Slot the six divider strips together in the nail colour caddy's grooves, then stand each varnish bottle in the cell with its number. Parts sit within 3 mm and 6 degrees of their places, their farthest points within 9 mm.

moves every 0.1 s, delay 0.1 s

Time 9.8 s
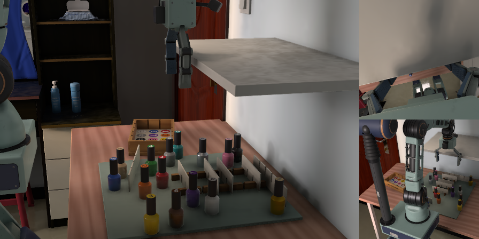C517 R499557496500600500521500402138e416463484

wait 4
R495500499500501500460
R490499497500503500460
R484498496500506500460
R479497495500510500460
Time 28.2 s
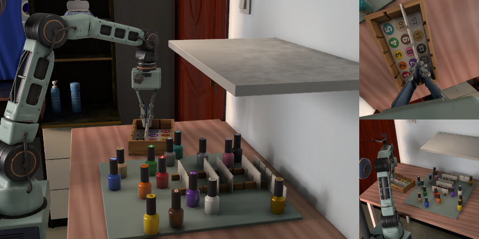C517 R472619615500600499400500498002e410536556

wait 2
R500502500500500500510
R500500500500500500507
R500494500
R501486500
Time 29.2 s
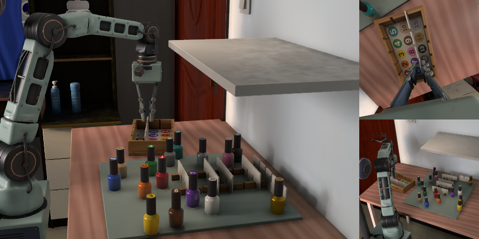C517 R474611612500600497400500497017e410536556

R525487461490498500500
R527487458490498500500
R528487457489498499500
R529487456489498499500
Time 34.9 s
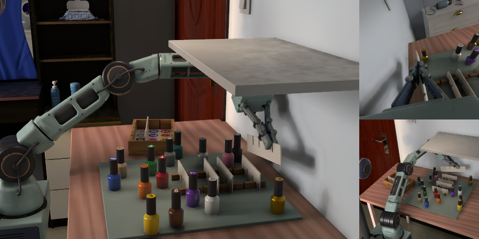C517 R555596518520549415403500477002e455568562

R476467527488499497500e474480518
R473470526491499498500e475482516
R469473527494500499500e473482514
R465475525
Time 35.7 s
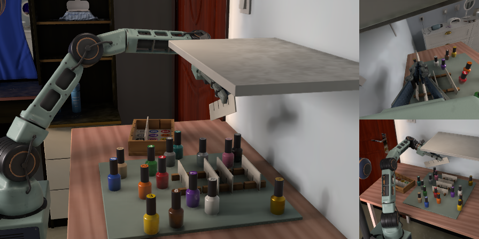C517 R526575540522539411403501477002e429549570

R454494523510504503500
R455498523511504503500
R456502523512505503500
R460508524512505503500
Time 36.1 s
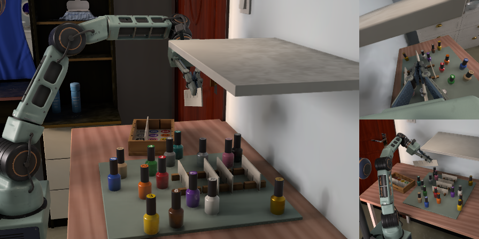C517 R506573549516553417402501482002e418542567

R463514526512505503500
R470519527511504502500
R477526529510504502500
R483531532508504502500
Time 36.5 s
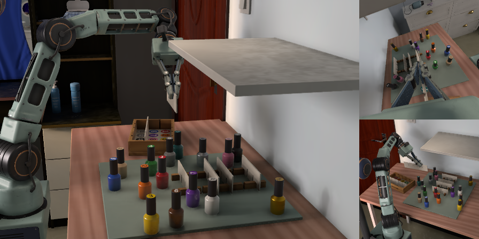C517 R493581561510566425401501487002e413540565

R489534535506504501500
R492535536504504501500
R492533538503504501500
R490530539502504500500
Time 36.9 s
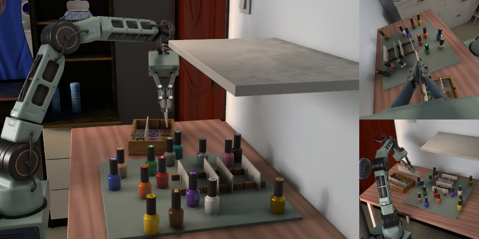C517 R489596577505570429400500493002e416544573

R488526539501503500500
R487522536500503500500
R490517526500503500500
R494513514
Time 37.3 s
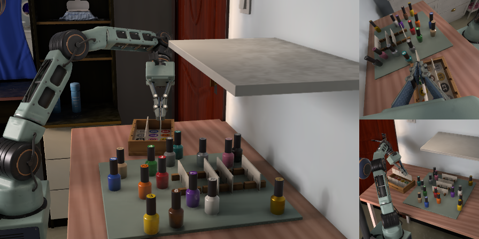C517 R484606592502570429400500498002e419551583

R498507505
R499502502
hold
hold
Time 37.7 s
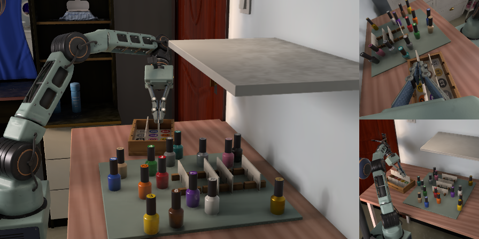C517 R483607593501570429400500498002e419552583

hold
R500501500501500500500
R500503500502500500500
R500504500
R500504500502500499500
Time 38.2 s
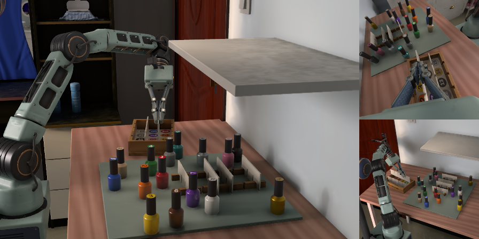C517 R483608593501572430400500498002e418551583

R500504500
R500503499
R500503499
R500502498
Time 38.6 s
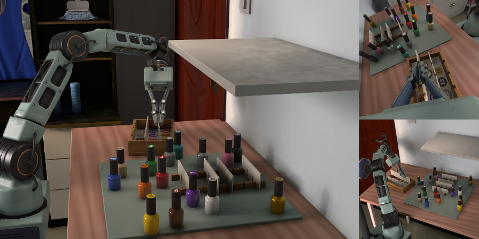C517 R483610593502572431400501498002e418551582

hold
R500501499
R500502500499500500500
R500503500
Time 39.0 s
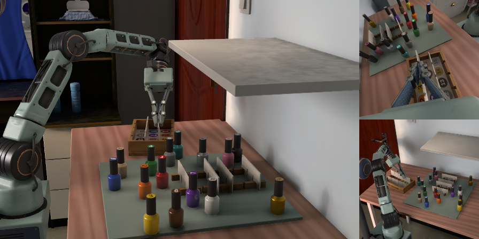C517 R483611593502572431400501498002e418551582

R500503500498500501500
R500503501
R500503501498500500500
R500504501
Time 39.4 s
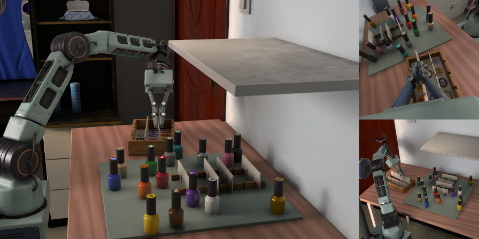C517 R483612593502570429400501498002e419552584

R500505501
R500506500
R500506500
R500506500
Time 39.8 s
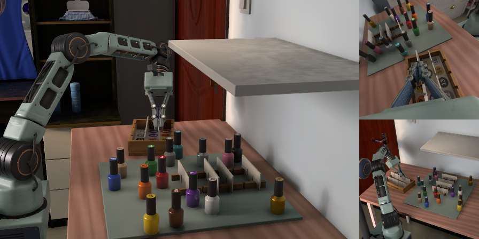C517 R483614593502570429400501498002e419552584

R500505500
R500505500
R500506500
R500506500
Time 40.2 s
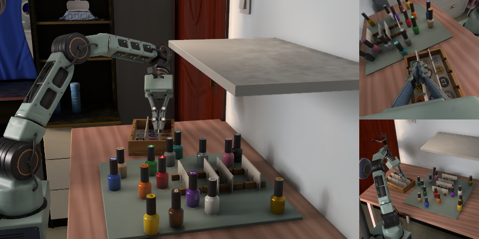C517 R483616593502570429400501498002e419553584

R500506500
R500506500
R500506500
R500505500
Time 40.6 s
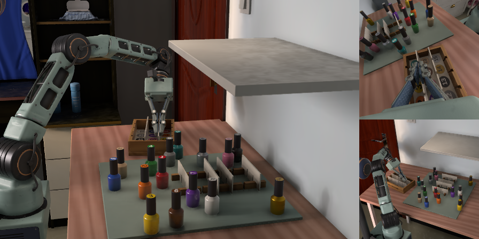C517 R483619593502570429400501498002e419553585

R500504500
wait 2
R500502500500500500510
R500500500500500500507
R500493500
R500486500
R501481498
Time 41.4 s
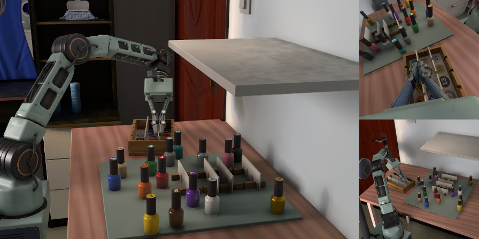C517 R483616593502570429400501498006e419553585

R503481494500499500515
R509481484501497500500
R515482473502496500500
R520482463502496501500
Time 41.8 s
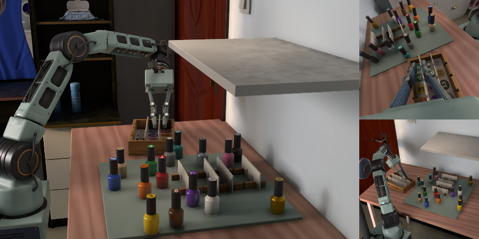C517 R486609589504571430400501495021e418548579

R523485459502496501500
R524488456501496500500
R524492456500497500500
R525497457500497500500
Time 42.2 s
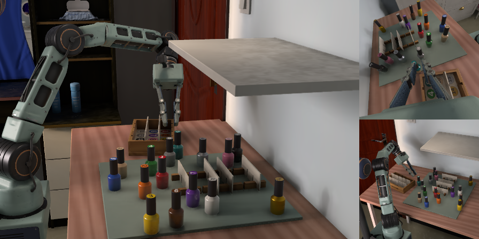C517 R496603570507573432401500490021e418543570

R525501456500497500500
R525504455500497499500
R525508455500497499500
R524510456500496500500
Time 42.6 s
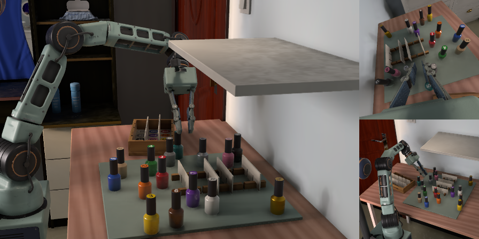C517 R508604548510573432401500485021e420542563

R525511456501496500500
R524511458501496500500
R521512462501497500500
R515512472
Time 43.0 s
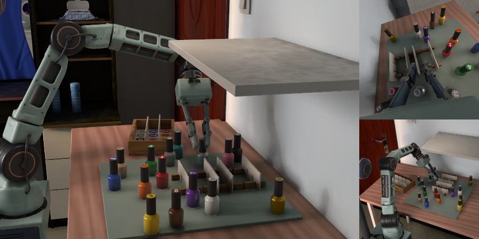C517 R518609530513574434402499480021e425542559

R508510484500498499500
R503505495
hold
hold
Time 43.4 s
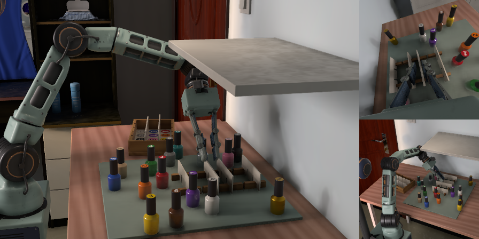C517 R520612526514574434402500479021e426542558

hold
hold
R501505498
R502510496501501500500
R502513494
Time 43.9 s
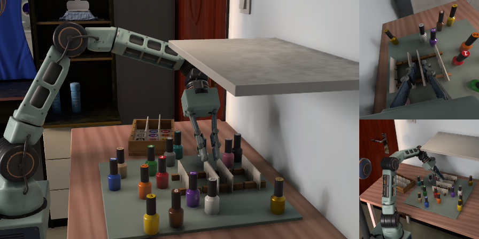C517 R520614525514574434402500479021e426542558

R501513494500500500500
R501511496
R500506498
R500502499
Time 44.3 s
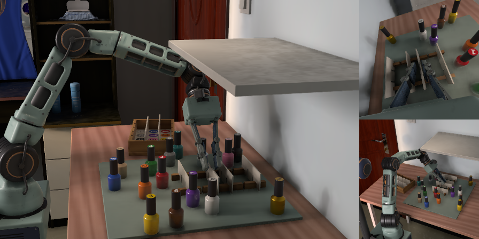C517 R521618523514574434402500479021e427543558

hold
hold
R500500500500500500479
hold
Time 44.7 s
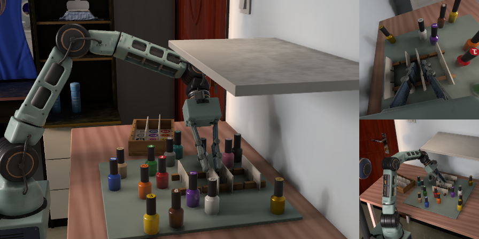C517 R521619523514574434402500479013e427543558

hold
hold
hold
hold
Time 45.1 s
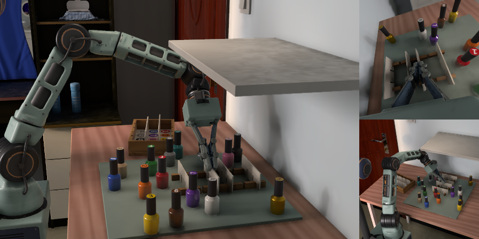C517 R521619523514574434402500479002e427543558

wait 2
Re502499494
Re504498486
Re505497482
Re505498482
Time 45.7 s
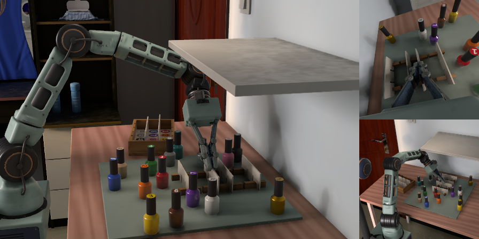C517 R521619523514574434402500479002e429542553

Re505499482
Re505499482
Re505499483
Re505500483
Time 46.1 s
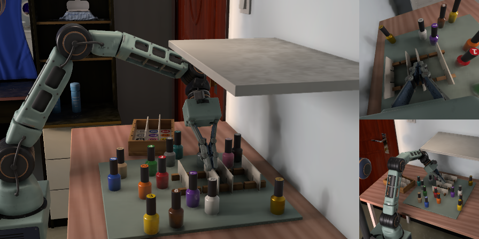C517 R521619523514574434402500479002e431542545

R500501499e506501482
Re506502482
R500501500501500501500e507503482
Re507503482
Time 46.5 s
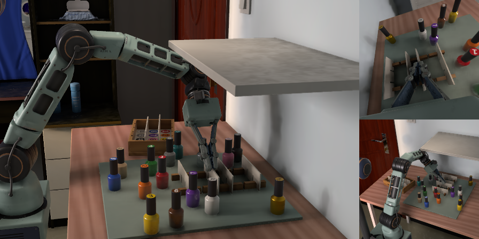C517 R521619523514574434402500479002e433543538

Re507504481
Re507505481
R500501499e508506479
Re509507479
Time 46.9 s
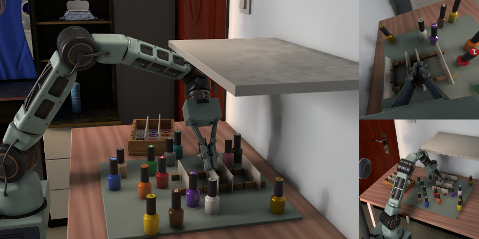C517 R521619523514574434402500479002e436545529

Re509508478
Re511510478
R500500499e511511478
R500496499e507508484
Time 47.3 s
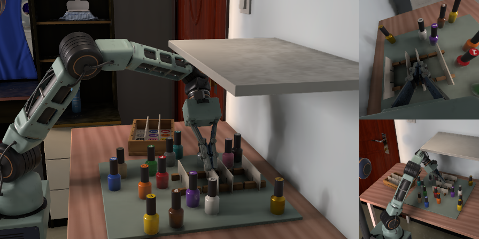C517 R521619523514574434402500479002e441549520

R499489499e501502494
R499482501
R498478502
R495477509500495500500
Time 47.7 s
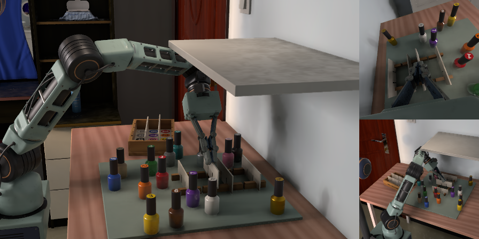C517 R520612523514574434402499479002e440548519

R491476518500490500500
R485466529500486497500e473481506
R497498499500500500500
hold
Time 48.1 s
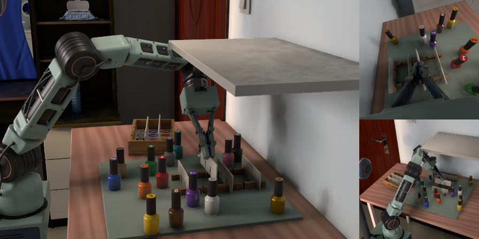C517 R519611525514574435403497475002e438547520

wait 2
R500500499
hold
Re494496510
Re489492518
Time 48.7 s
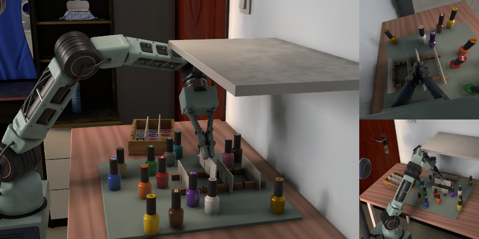C517 R519611524514574435403497476002e437546521

Re489491520
R501500501e490492518
Re491493518
Re492494517
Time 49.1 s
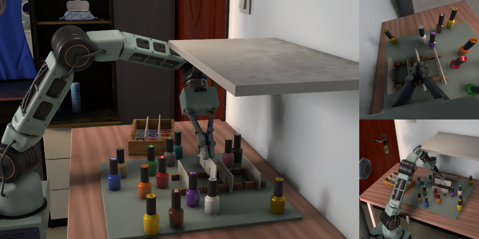C517 R519611524514575435403497475002e433543529

Re492495516
Re492496515
Re493497515
hold
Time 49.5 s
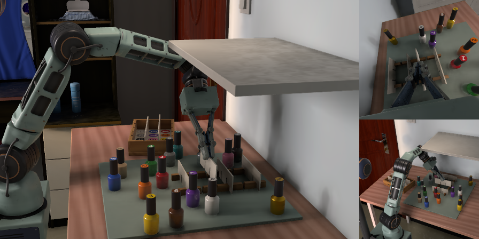C517 R519611524514575435403497475002e430541536

hold
hold
hold
R497497505499499499500
R494494511498497498500
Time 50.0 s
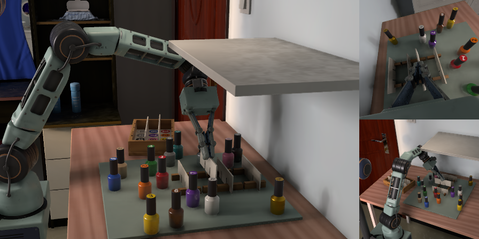C517 R518611525515574435403497475002e429541537

R490487521497495498500
R485481530497493498500
R482476536497492497500
R482474539498491497500
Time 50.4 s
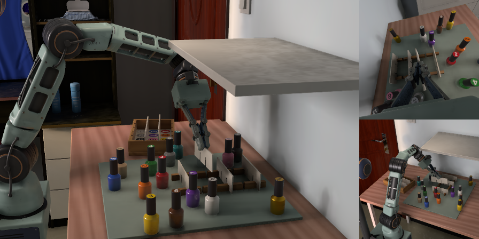C517 R513604535523571434406500467002e421537540

R483475540499491499500
R484477539500491501500
R485484540502491502500
R485491542502492502500
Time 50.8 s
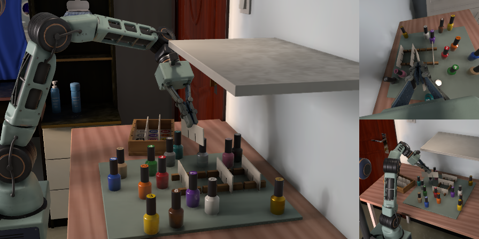C517 R506594552533570437411501454002e414535543

R485497545502491502500
R486501547501491501500
R486502546501491501500
R487503543501491501500
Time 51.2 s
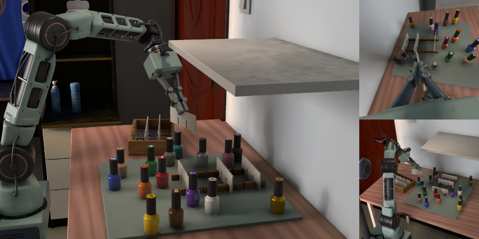C517 R499593575541572444419500441002e414535547

R490502530501493501500
R494501519
R497500509501499500500
R499500503
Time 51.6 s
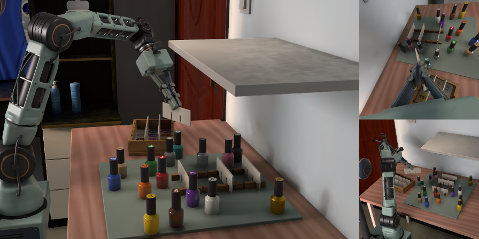C517 R496594584543573447423500436002e415536550

hold
hold
hold
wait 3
Re502496499
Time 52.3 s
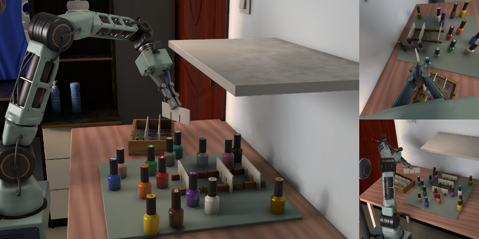C517 R496594584544573448423500436002e415536550

R500501500e503492499
Re502491500
Re501491500
Re502489500
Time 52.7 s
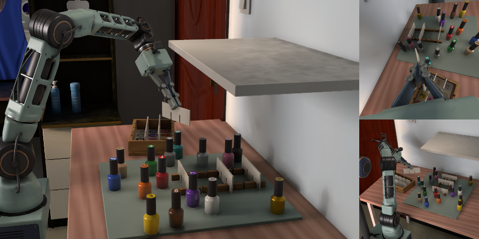C517 R496594584544573448423500436002e416532549

Re502488500
Re502487501
Re503485501
Re503484501
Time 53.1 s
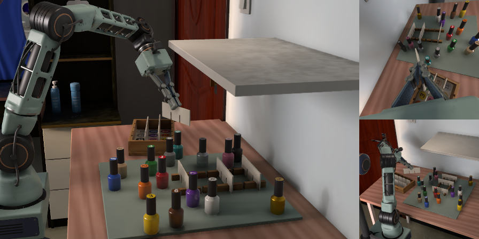C517 R496594584544573448423500436002e417527550

Re504483502
Re504483502
Re505483502
Re505483502
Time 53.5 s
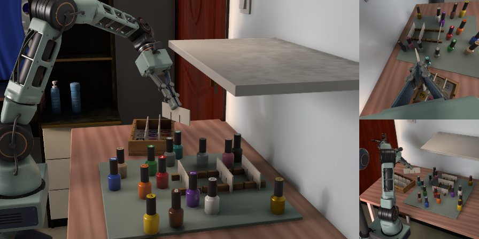C517 R496594584544573448423500436002e419519551

Re505483502
Re506483503
Re506483503
Re506483503
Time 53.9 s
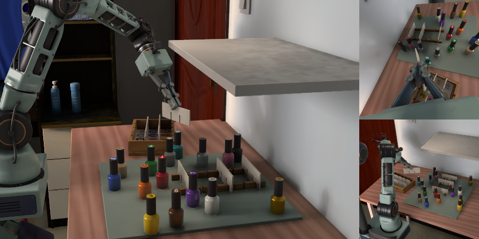C517 R496594584544573448423500436002e421512552

Re507484503
Re507484503
R499500500e507484504
Re507484504
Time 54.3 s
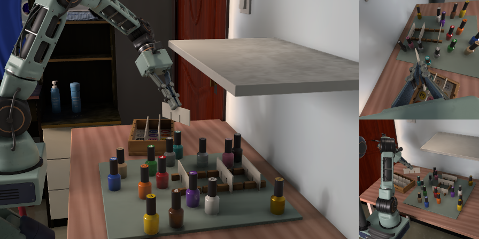C517 R496594584544573448423500436002e424505553

Re508485504
Re508485504
Re508485505
Re508486505
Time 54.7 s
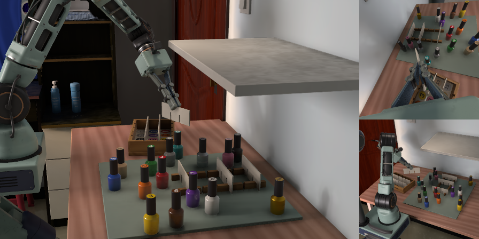C517 R496594584544573448423500436002e428498555

Re508486505
Re508486505
Re509486505
Re509487505
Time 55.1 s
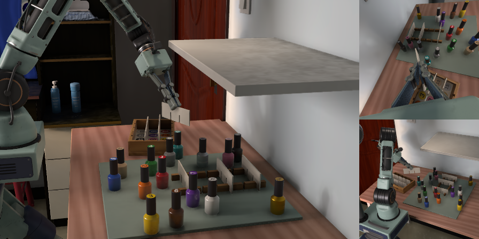C517 R496594584544573448423500436002e432492558

Re507489505
Re506491504
Re505493503
R500499500e504494502
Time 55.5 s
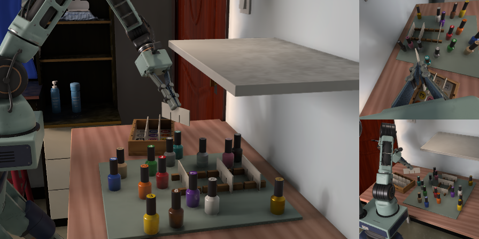C517 R496594584544573448424500436002e435488560

Re503495502
hold
hold
Re501498501
